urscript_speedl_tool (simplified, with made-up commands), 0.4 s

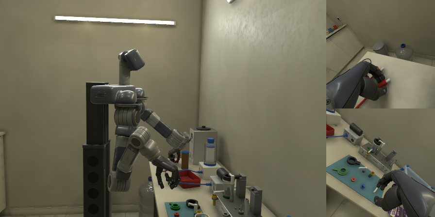R 25 430 1060, 1 100 0, 99 -1 14, 23, tips 15 28 124, 24 66 126, 7 66 125, -10 40 66, -21 40 59. L 106 606 1978, 13 98 16, 86 -3 -51, 17, tips 15 -31 125, 24 -63 126, 6 -62 124, -10 -40 66, -22 -39 60. Base. Camera 622, 0 10 99, 100 -2 0

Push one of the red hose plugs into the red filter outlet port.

right: speedl(in_tool([0.001, 0.000, 0.000, 0.00, 0.00, 0.00]), a=5)
right: rq_move(194)
right: set_thumb([0.000, 0.000, 0.000])
right: set_index([0.000, 0.000, 0.000])
right: set_middle([0.000, 0.000, 0.000])
right: set_ring([0.000, 0.000, 0.000])
right: set_little([0.000, 0.000, 0.000])
left: speedl(in_tool([-0.002, 0.001, 0.003, 0.00, 0.00, 0.00]), a=5)
left: rq_move(255)
left: set_thumb([0.000, -0.011, -0.001])
left: set_index([0.000, 0.009, 0.000])
left: set_middle([0.000, 0.010, 0.000])
left: set_ring([0.000, 0.000, 0.000])
left: set_little([0.000, 0.000, 0.000])
set_base([0.000, 0.000, 0.000])
